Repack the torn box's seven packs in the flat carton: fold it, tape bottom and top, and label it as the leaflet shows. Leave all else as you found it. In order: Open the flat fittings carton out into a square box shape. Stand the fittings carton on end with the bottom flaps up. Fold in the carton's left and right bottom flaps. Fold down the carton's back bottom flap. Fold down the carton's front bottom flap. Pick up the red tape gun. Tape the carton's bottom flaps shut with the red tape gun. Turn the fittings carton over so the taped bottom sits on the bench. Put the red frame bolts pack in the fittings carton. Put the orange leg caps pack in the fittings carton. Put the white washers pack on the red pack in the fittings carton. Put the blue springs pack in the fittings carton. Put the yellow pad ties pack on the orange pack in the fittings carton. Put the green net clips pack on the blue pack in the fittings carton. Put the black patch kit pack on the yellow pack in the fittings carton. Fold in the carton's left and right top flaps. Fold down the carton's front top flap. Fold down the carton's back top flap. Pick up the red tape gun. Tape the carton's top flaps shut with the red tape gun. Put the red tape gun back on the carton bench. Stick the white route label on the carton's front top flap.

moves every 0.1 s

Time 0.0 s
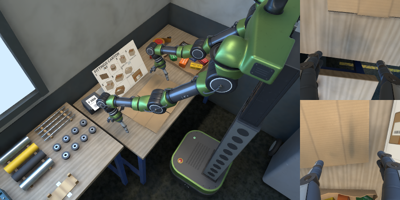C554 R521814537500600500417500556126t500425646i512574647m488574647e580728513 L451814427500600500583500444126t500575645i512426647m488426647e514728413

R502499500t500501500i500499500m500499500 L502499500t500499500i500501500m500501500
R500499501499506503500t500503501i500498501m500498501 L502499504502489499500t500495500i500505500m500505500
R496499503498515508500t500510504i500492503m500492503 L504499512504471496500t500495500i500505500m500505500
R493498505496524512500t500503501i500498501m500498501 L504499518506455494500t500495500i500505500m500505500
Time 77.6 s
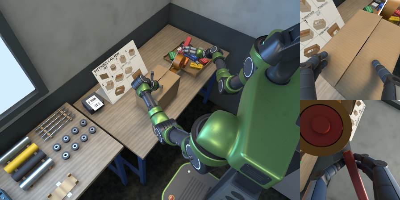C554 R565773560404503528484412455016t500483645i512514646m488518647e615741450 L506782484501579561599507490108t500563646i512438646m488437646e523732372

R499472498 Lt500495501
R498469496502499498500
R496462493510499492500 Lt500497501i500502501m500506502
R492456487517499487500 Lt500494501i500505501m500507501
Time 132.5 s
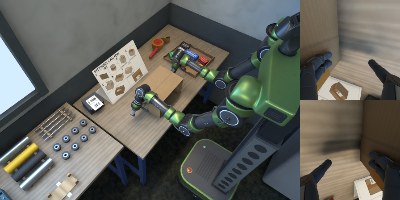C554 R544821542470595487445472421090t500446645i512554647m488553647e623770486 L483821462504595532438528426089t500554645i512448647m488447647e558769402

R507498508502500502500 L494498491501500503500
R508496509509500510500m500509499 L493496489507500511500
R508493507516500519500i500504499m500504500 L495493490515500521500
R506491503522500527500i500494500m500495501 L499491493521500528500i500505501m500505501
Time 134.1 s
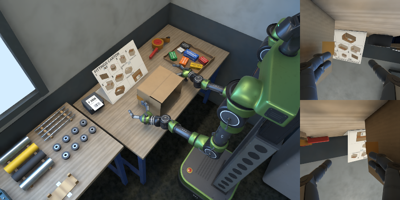C554 R545811547408513536463496407090t500446645i512553647m488553647e658779462 L480811459440514578421503439091t500554645i512447646m488446646e592779374

R499493500518499523500 L501493501518501523500
R496493496516498522500 L504492505517501521500
R492493489 L509493510
R490495485506498509500 L511495513506501508500
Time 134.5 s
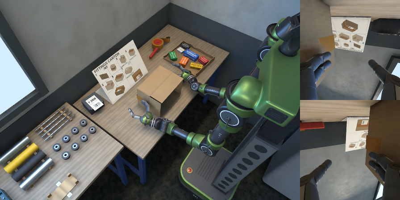C554 R544809546407487536464504407090t500446645i512553647m488553647e653779466 L480809461440487579421496439091t500554645i512447646m488446646e587779377

R492497486 L511497512
R495496490 L508496508
R497491495 L505492504
R498487497498500497500 L502488502498500497500i500498500
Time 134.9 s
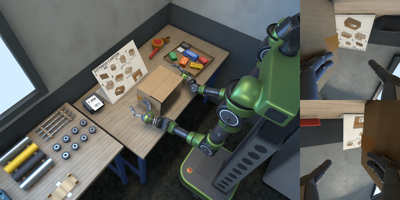C554 R543808543408483535464505407086t500446645i512549647m488549647e652779466 L483808463441484579421495439086t500554645i512451647m488451647e587779378

R499484499493501491500i500505499m500505499 L501484502494500491500i500496500m500495500
R500484499489501485500i500507499m500506499 L501483501489500485500i500494500m500494500
R500485498486500482500i500507499m500507499 L502484501487500482500m500493499
R500486497485499481500i500506499m500506499 L503486502485500481500i500495499
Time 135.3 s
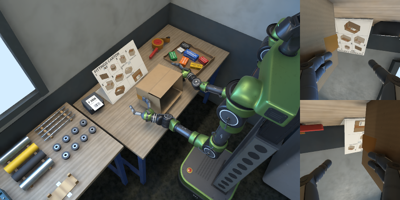C554 R543804544407501537463500407089t500446645i512552647m488552647e657779463 L482804463439501579421500439089t500554645i512448647m488449647e591779374

R499488497484499480500i500506499m500505499 L503489502485500480500i500495499m500494499
R498491497484499480500m500505499 L503492503485501479500
R497494497484499479500 L503495503485501478500
R497497496484498479500 L503497504484501478500
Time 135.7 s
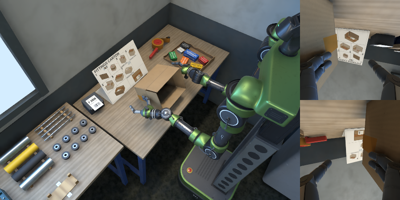C554 R543803544409524535462493408090t500446645i512553647m488553646e659779462 L482802463441524577422506438090t500554645i512447647m488447647e592779373

R498499496483498479500 L504499504484501478500
R498501496483498479500m500504500 L504501504484501478500m500495499
R498503496483499479500 L504503503484501478500i500496499
R498505496483499479500 L504506503484501478500
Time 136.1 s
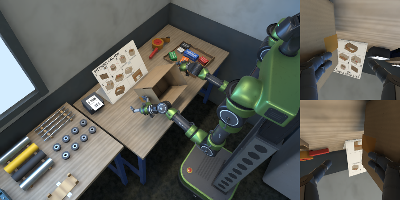C554 R543804544419552527461485409089t500446645i512552647m488552647e654779465 L483804463451552570424515436089t500554645i512448647m488448647e588779377

R498507496484499478500i500506499 L504507503484501479500i500495499
R499509496484499478500 L504509503484501479500
R499511496484499478500i500507499m500506499 L504511503484500479500i500494499m500493498
R499513497484500479500i500508499 L504513503484500478500
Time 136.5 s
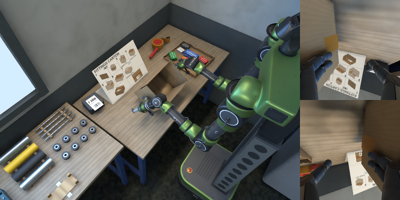C554 R543808544431570517458480412088t500446645i512551647m488551647e645778471 L483807463464570561427520434088t500554645i512449647m488449647e580778384

R499515497484500479500 L504515503484500478500i500493499m500492498
R499517497484500479500i500509499m500507499 L504517502484500478500m500491499
R499519496484500478500m500507498 L504519502484500479500
R500521496484500478500i500509498m500508498 L504521502484500479500i500492499m500490499
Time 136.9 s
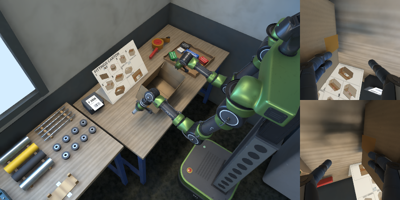C554 R544814543449586504453475416088t500446645i512552647m488552647e635775478 L484813463482586548433525430088t500554645i512448647m488449647e570775392

R500522495484500478500i500509498 L505522502484500479500
R500522495486500481500 L505523502485500481500i500492498
R499520496490500487500 L505521502m500491498
R501517499i500510498m500509499 L501517498494501493500i500492498
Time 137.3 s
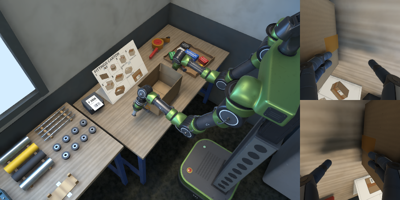C554 R545822543468594489447472420088t500446645i512551647m488552647e625771485 L485822462502594533439527426089t500554645i512448647m488448647e561770400

R508510508 L495511489
R513504514i500510498 L490504483m500491498
R512500514 L490501485
Ri500497500m500496500 Li500503501m500503501
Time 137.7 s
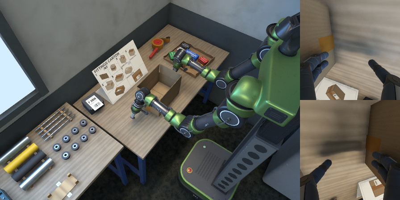C554 R548824546470594488446472420097t500446645i512561645m488560646e625770487 L482824458503595532439527426097t500554645i512441645m488440645e559770400

Ri500493501m500494501 Li500506501m500507501
Ri500493501m500494501 L499499498
Lm500504501
Rt500503500i500496501m500498500 L500498499501498500500t500503500i500499500m500499500
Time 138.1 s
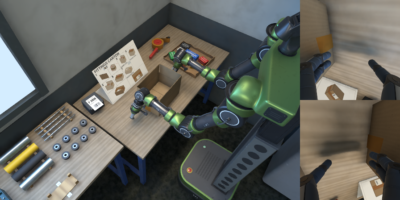C554 R548824547470595488446473420090t500446645i512554646m488554647e625770487 L482824458503595532438527426091t500554645i512446646m488446646e559770400

R500494509498511505500t500505500i500494500m500496500 L490492502508486500500t500511500i500490500m500490500
R500488521496524511500t500505500m500495500 L477483505518471499500t500519500i500481500m500483500
R500483533494537516500t500505500i500495500m500495500 L465475506526457498500t500517500i500488501m500483500
R502481538493543517500t500504500i500495500m500495500 L458471505530449497500i500490500
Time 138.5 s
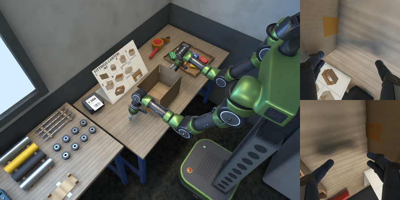C554 R548822552460591492435465433080t500451645i512548646m488549647e625770489 L476820460495589545457538418125t500572646i512430647m488430646e557769399

R505480541493546517500t500503500m500495500 L456470500530446495500
R508480542493547517500t500505500i500496500m500497500 L455469495529445493500
R511480542493547516500t500501500i500499500 L456470489528444491500
R514481543492547515500m500499500 L457471484527444490500
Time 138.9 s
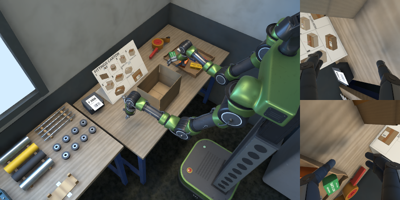C554 R549815567443581512419445480072t500455645i512544646m488545647e626769494 L460809459464571560515568428126t500575646i512426647m488426646e553768396

R518483542492546514500 L459474478525443488500
R522485541492545513500 L462476473524444485500
R526487539492545512500 L466479468523444483500
R530489538491545511500 L471481466522444481500
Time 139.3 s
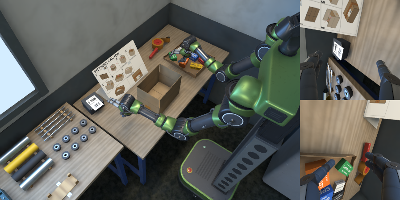C554 R554811579442575531426435519073t500455645i512544646m488545647e628768498 L448803452443564551555576465126t500575646i512426647m488426646e548767394

R534491537490546510500 L478485464521444478500
R538493535489546509500 L483487463520445476500
R542495533489547508500 L490489464519446474500
R545497530488548507500 L496491465519447472500
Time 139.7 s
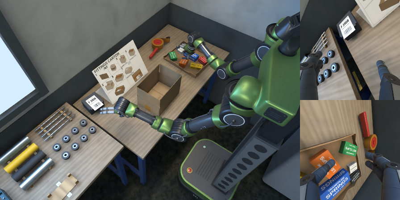C554 R567808592457575551457434561073t500455645i512544646m488545647e630766502 L441798439436573525577558529126t500575646i512426647m488426646e544765392

R547499527487548507500 L502492467518448469500
R549500523486548507500 L508492469518449467500
R550502518486548506500 L514491472517451464500
R551504514485548505500 L519490475516453462500
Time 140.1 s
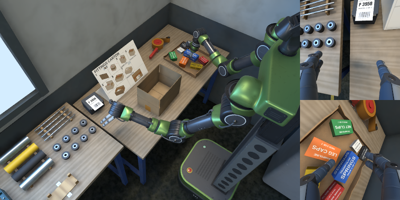C554 R583809600480581556500443582073t500455645i512544646m488545647e633765507 L444796429456589510561521576126t500575646i512426647m488426646e540763389

R552505509484548504500 L523487479516455459500
R552506505482548503500 L528484483516456457500
R551507500481547503500 L532480486515458455500
R550507496480546502500 L535475489515461453500
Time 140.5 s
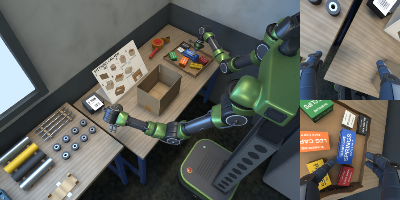C554 R599811602503590543545460580073t500455645i512544646m488545647e637763511 L453792424495599515520487597126t500575646i512426647m488426646e536761385

R547507493481544502500 L537469492515464450500
R544506492481542501500 L537464494514467449500
R537505491483536501500 L533463496513472453500
R530504491485530501500 L528467497510479461500
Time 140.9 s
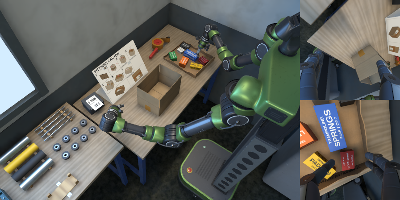C554 R613813599516597519577475559073t500455645i512544646m488545647e641762515 L465781423536587535474473593126t500575646i512426647m488426646e533759380

R520502493490520501500 L519477498507487474500
hold
L505495500501497494500
R502499499
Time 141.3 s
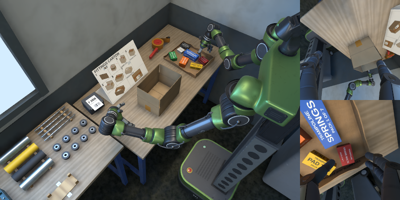C554 R617814598518598511584479550073t500455645i512544646m488545647e643761517 L469777423547578542462475589126t500575646i512426647m488426646e533759378

hold
hold
R503515496t500501500i500499500 L501499499
R504531493t500505500i500496500m500496500
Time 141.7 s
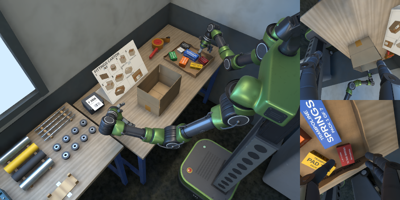C554 R617816597518598511584479550072t500455645i512544646m488545647e643761517 L469777423547578542462475589126t500575646i512426647m488426646e533759378

R505543492t500502500i500498500m500497500
R503543494t500505500i500496500m500496500
R502536496t500499500i500500501m500499500
R501528498t500499500
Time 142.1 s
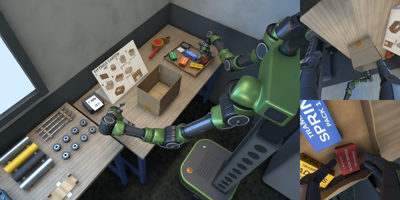C554 R618829596518598510584479550066t500458645i512541647m488541647e644762515 L469777423547578542462475589126t500575646i512426647m488426646e533759378

R501518498500500500500i500501500m500501500
hold
hold
hold
hold
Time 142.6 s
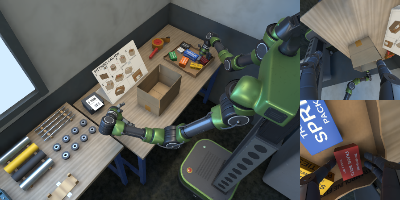C554 R618832596518598510584479550067t500457645i512542647m488542647e643762515 L469777423547578542462475589126t500575646i512426647m488426646e533759378

Rt500505500i500495500m500495500
hold
Rt500505500i500495500m500495500
Rt500505500i500495500m500495500
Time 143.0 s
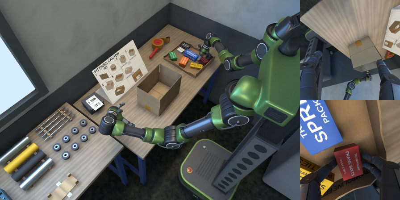C554 R618832595518598510584479550058t500462645i512538647m488538647e643762515 L469777423547578542462475589126t500575646i512426647m488426646e533759378

Rt500505500i500495500m500495500
Rt500505500i500495500m500495500
Rt500499500i500495500m500495500
Rt500499500i500495500m500495500
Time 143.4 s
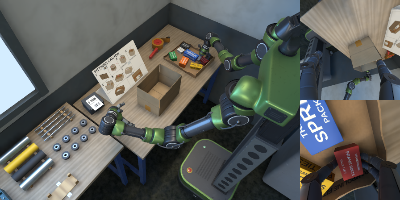C554 R618832595518598510584479550050t500464646i512531647m488532647e643762515 L469777423547578542462475589126t500575646i512426647m488426646e533759378

Ri500495500m500500499
Ri500495500m500501500
Ri500498500
Rt500505499i500497499m500496499
Rt500509498i500494498m500492498
Rt500512498i500491498m500490499
Rm500491499
Rt500511498i500491498
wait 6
R500496500
R500490499
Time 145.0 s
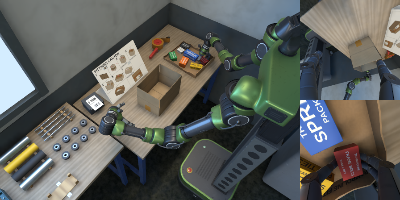C554 R618832595518598510584479550046t500466645i512528647m488531647e643762515 L469777423547578542462475589126t500575646i512426647m488426646e533759378

R500480500
R501469499
R501457499
R501449499
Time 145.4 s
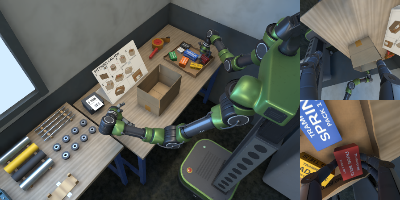C554 R618827596518598510584479550046t500466645i512528647m488531647e644763514 L469777423547578542462475589126t500575646i512426647m488426646e533759378

R500453499
R500468499
hold
hold
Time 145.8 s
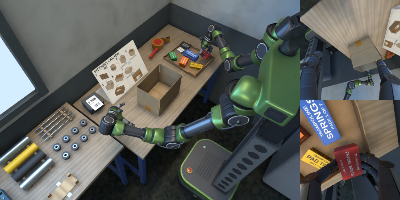C554 R618814595518598511584479550046t500466645i512528647m488531647e644763515 L469777423547578542462475589126t500575646i512426647m488426646e533759378

hold
hold
R478487495500499499500
R455477490501498499500
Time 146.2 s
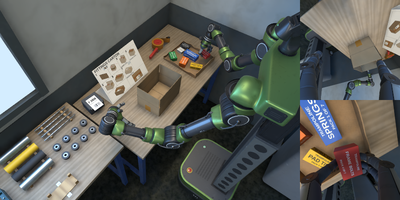C554 R615812595518598510584479550046t500466645i512528647m488531647e643762515 L469776423547578542462475589126t500575646i512426647m488426646e533759378

R435467485501497499500
R428465482501496499500
R426464478500496499500
R427463476500496499500
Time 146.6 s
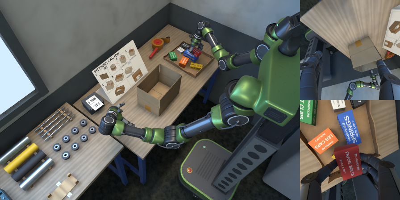C554 R593802590519597512581477553046t500466645i512528647m488531647e634760515 L469777423547578542462475589126t500575646i512426647m488426646e533759378

R429464471500496499500
R430465467501496500500
R432467462501496500500
R434468458501495500500
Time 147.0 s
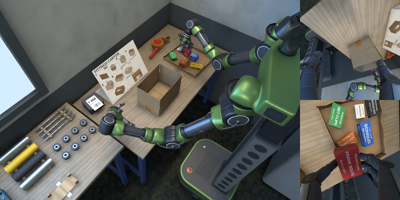C554 R571791580520597514579476557046t500466645i512528647m488531647e623757514 L469777423547578542462475589126t500575646i512426647m488426646e533759378

R437469453500495500500
R440471448500495501500
R444473443500496501500
R448476438500496501500
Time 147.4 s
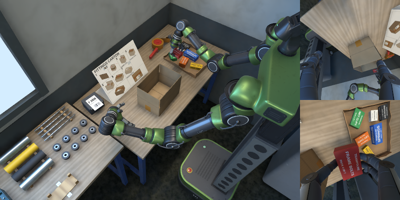C554 R552783563519597515576476561046t500466645i512528647m488531647e613755509 L469777423547578542462475589126t500575646i512426647m488426646e533759378

R453478434499496501500
R458480430499495501500
R464483426499495501500
R469486423499495501500
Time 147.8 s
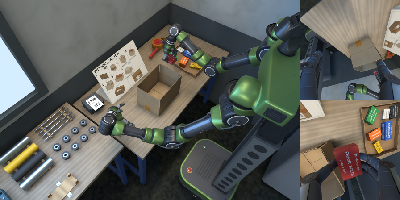C554 R539778545518597516573477564046t500466645i512528647m488531647e606755500 L469777423547578542462475589126t500575646i512426647m488426646e533759378

R475488421498496501500
R479491420498496501500
R484497419498496501500
R488504419498496501500
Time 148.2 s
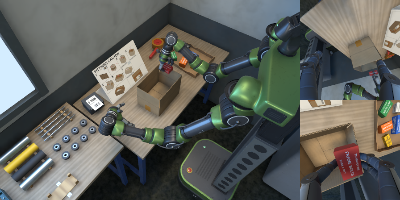C554 R532775520516598515570478568046t500466645i512528647m488531647e603758489 L469777423547578542462475589126t500575646i512426647m488426646e533759378

R493519424498496501500
R496535432498496501500
R499554448498497501500
R500567465
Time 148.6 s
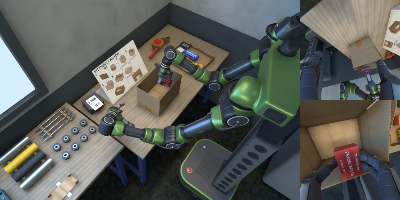C554 R529784497515598514567480571046t500466645i512528647m488531647e607764479 L469777423547578542462475589126t500575646i512426647m488426646e533759378

R501574480
R502575490
R502568496
R502561498
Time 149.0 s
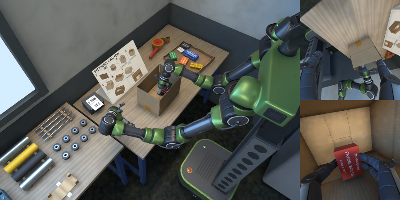C554 R529810492515598513567480571046t500466645i512528647m488531647e614768475 L469777423547578542462475589126t500575646i512426647m488426646e533759378

R502551499
R502544500
R502536500
R502530500
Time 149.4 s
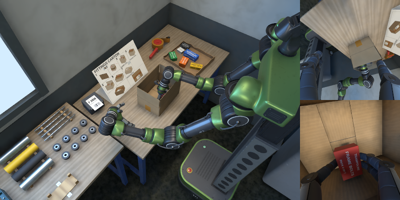C554 R529825492515598513567480571046t500466645i512528647m488531647e617769474 L469777423547578542462475589126t500575646i512426647m488426646e533759378

R501525500
R501521500
R501513500
R501506500
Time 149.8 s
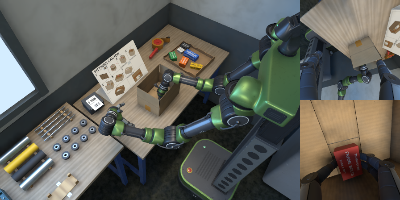C554 R529831492514598513567480571046t500466645i512528647m488531647e617769474 L469777423547578542462475589126t500575646i512426647m488426646e533759378

hold
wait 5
R502498501
hold
hold
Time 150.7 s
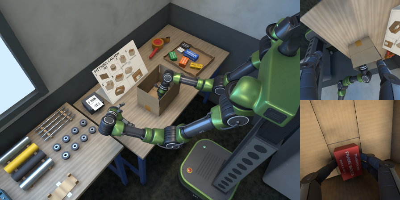C554 R529832492514598513567480571046t500466645i512528647m488531647e617770474 L469777423547578542462475589126t500575646i512426647m488426646e533759378

R501499500t500505499i500495499m500495499
R501499500t500499500i500499500m500499500
Rt500499500i500502500m500502500
Rt500498500i500503500m500503500
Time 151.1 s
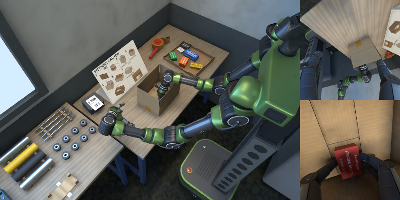C554 R529832492514598513567481571050t500464645i512529647m488532647e617770474 L469777423547578542462475589126t500575646i512426647m488426646e533759378

Rt500497500i500504500m500504500
hold
Rt500499500i500506500m500503500
Rt500501500
R502489500
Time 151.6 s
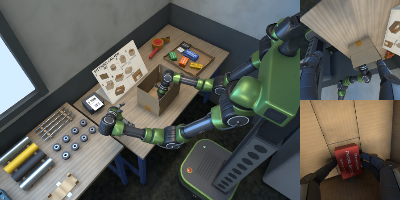C554 R529832492514598513567480571056t500461645i512534647m488535647e617769474 L469777423547578542462475589126t500575646i512426647m488426646e533759378

R502471500
R501451500
R502436501
R502426502
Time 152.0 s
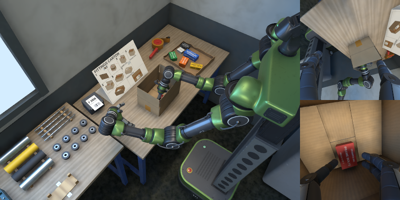C554 R529820492514598514567481572057t500462645i512536647m488536647e617769474 L469777423547578542462475589126t500575646i512426647m488426646e533759378

R504420505500501500500
R506418511500504501500
R511420520501508501500
R518430534501513502500
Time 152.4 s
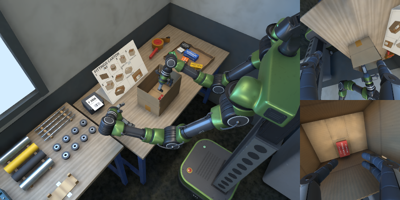C554 R530798494513598513569481570057t500462645i512536647m488536647e613767476 L469777423547578542462475589126t500575646i512426647m488426646e533759378

R525443549502518503500
R531461562502523504500
R535476570503526504500
R537489574503527504500
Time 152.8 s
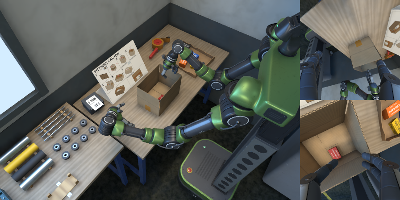C554 R538780512512599512584483552057t500462645i512536647m488536647e614767483 L469777423547578542462475589126t500575646i512426647m488426646e533759378

R538499576503528504500
R538507576504528505500
R538513575504528505500
R537519574504527505500 L501499500
